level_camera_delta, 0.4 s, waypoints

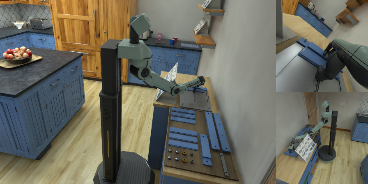R 636 886 1752, 6 96 28, 20 -28 94, 29, tips 21 23 129, 22 90 131, 8 53 82, -13 49 73. Base. Camera 912, 3 48 88, 100 -6 0

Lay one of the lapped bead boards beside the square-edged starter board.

R500489498500500500501t501499501i499501500m500500507r500499506 B500500500
